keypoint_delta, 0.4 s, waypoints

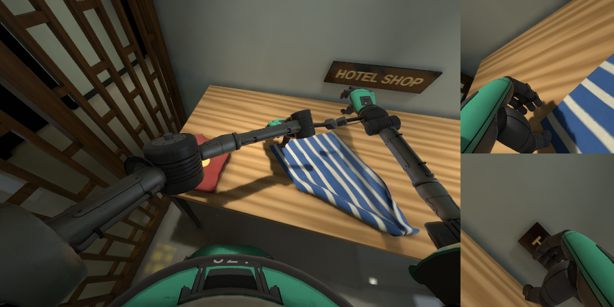R 484 397 562, 17 71 68, -2 -69 72, 42, tips 15 18 124, 21 75 125, 4 76 125, -13 76 122, -28 78 109. L 198 471 416, 0 100 3, 9 3 -100, 41, tips 15 -19 124, 21 -75 126, 4 -75 126, -13 -76 122, -28 -78 110. Base. Head 0 48. Camera 1322, 0 80 60, 100 0 0

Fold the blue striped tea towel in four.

R516536517489532390482584419t500500500i500500500r500500500l500500500 L500500500t500500500i500499500m500500500r500500500
